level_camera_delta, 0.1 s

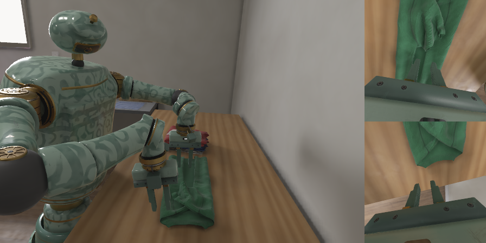R -37 405 527, 17 99 -2, 99 -17 -1, 27. L 28 405 767, 3 100 -2, -100 3 1, 28. Base. Camera 501, 1 30 95, 100 -5 0

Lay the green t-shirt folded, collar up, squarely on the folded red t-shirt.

R520500504499484501500 L496499490499486499500 B500500500
